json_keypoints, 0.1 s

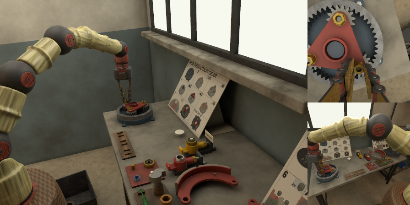R 727 320 900, 0 0 -100, -75 66 0, 18. Camera 21 -829 1432, 57 73 -39, 76 -64 -8
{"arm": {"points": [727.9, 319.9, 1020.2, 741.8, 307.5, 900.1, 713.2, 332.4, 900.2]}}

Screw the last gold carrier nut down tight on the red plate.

{"arm": {"points": [727.8, 320.8, 1020.2, 744.6, 299.2, 900.4, 711.8, 341.2, 900.1]}}
